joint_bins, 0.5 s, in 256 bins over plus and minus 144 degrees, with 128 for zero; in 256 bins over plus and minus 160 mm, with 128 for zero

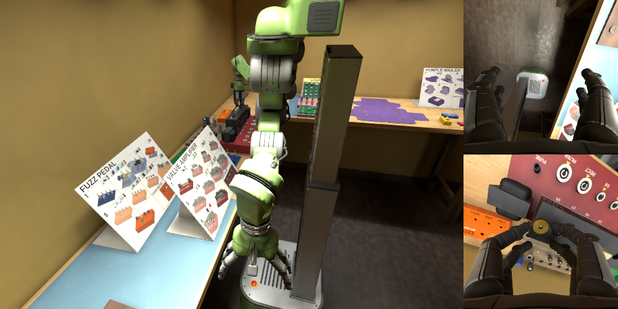R joints 51 6 71 29 133 133 -35, 401 -573 189, 3 2 -100, -43 90 0, 32, tips 18 -24 146, 18 24 146, -18 23 146, -18 -23 147. L joints 96 -29 89 53 118 151 -151, 45 573 204, 0 0 -100, 99 12 0, 126, tips 18 74 147, 18 -74 147, -18 -74 147, -18 74 147. Torso joints 838. Base. Camera -24 904 722, 27 -81 -51, -96 -29 -4

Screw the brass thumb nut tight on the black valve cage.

128 125 137 119 129 125 75 66 128 128 128 128 128 128 128 128 128 128 128 128 128 128 128 128 128 128 128 255 128 128 128 128 128 128 128 128 128 128 128 128 128 128 128 128
